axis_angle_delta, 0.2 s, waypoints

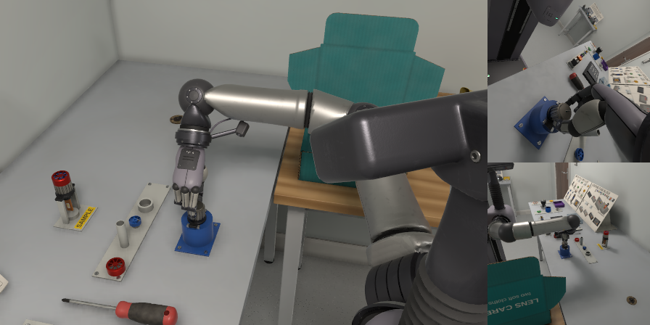R 463 -231 80, 0 0 -100, -28 96 0, 16, tips 13 19 104, 13 59 105, 5 37 60, -8 34 54. Base. Camera 103 297 658, 36 -72 -60, -89 -45 1

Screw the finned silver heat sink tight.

position: 0.0 0.0 -0.1; rotation: -0.01 0.00 -1.00 27.3; gripper: 0.1; thumb: 0.1 1.3 -0.3; index: 0.1 -1.4 -0.4; middle: 0.0 0.0 -0.3; ring: 0.0 0.0 -0.1
base: 0.0 -0.1 0.0
